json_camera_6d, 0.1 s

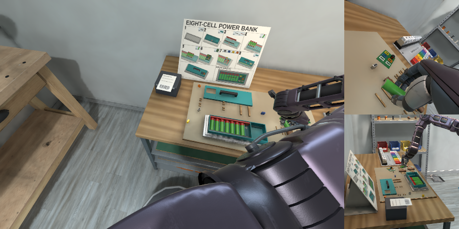R 481 36 607, 12 54 84, 99 -10 -8, 13, tips 12 25 104, 20 50 106, 5 51 105, -8 34 49, -18 34 44. Base. Camera 612, 0 -55 -84
{"arm": {"position": [0.481, 0.036, 0.607], "rotation": [-0.042, -0.838, 0.544, 0.992, -0.101, -0.077], "gripper": 0.013, "thumb": [0.012, 0.025, 0.104], "index": [0.020, 0.050, 0.106], "middle": [0.005, 0.051, 0.105], "ring": [-0.008, 0.034, 0.049], "little": [-0.018, 0.034, 0.044]}, "base": [0.000, 0.000, 0.000]}

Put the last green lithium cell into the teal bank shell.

{"arm": {"position": [0.465, 0.035, 0.602], "rotation": [-0.349, -0.784, 0.514, 0.933, -0.341, 0.114], "gripper": 0.000, "thumb": [0.014, 0.042, 0.099], "index": [0.018, 0.041, 0.102], "middle": [0.005, 0.043, 0.102], "ring": [-0.008, 0.035, 0.047], "little": [-0.018, 0.034, 0.044]}, "base": [0.000, 0.000, -0.001]}
